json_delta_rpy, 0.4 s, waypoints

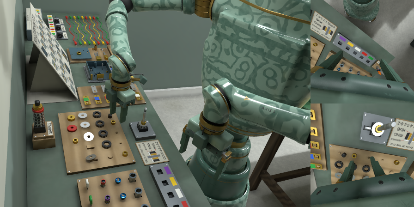R 392 -274 62, -1 0 -100, 1 100 0, 47. L 407 91 145, 0 0 -100, 1 100 0, 110. Base. Camera 935 341 688, -64 -53 -56, -71 69 15

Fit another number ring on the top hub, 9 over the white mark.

{"right": {"position": {"x": 37.3, "y": -45.3, "z": -15.3}, "rotation": {"roll": 0.1, "pitch": -0.1, "yaw": 22.8}}, "left": {"position": {"x": 0.1, "y": 0.1, "z": -0.1}}, "base": {"forward": 0.0, "left": -0.1, "turn_left": 0.0}}
